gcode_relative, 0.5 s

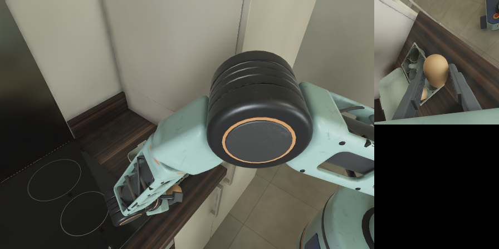R 508 -255 71, -46 -51 -73, -15 85 -50, 40. Camera 496 119 705, -7 -73 -68, -100 9 0

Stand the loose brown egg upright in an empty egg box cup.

G91 G1 X-3.8 Y-37.3 Z5.1 A-9.8 B-33.3 C-6.6 S39.3
